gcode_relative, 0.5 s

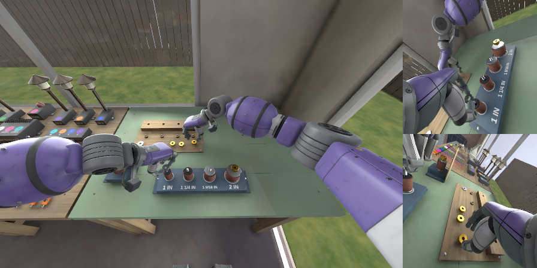R 557 36 53, 0 0 -100, 34 94 0, 32, tips 15 24 124, 24 70 125, 6 70 126, -10 40 66. L 377 122 98, 0 0 -100, -77 64 0, 9, tips 18 -30 107, 18 -63 108, 6 -44 63, -10 -42 56. Base. Head 0 48. Camera 151 0 527, 67 0 -74, 0 -100 0

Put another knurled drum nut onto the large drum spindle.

T1 G91 G1 X0.2 Y-2.1 Z-9.1 A0.0 B0.0 C0.0 S31.8
T2 G91 G1 X1.0 Y1.1 Z-7.4 A0.5 B0.0 C0.0 S0.0
